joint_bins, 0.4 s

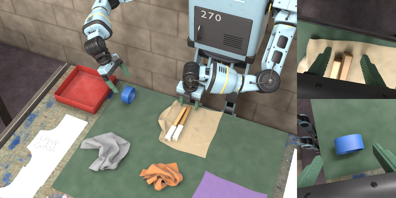R joints 66 64 -66 91 107 -72 -71, 446 -330 959, 0 54 -84, 100 -1 -1, 100. L joints 59 7 -71 90 50 -101 -106, 384 -21 881, -1 1 -100, -2 100 1, 58. Torso joints 513. Base. Camera 1405 322 2158, -58 -31 -75, -44 90 -3

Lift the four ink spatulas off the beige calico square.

128 128 128 128 128 128 128 232 134 123 129 108 130 135 113 135 128 128 128 128
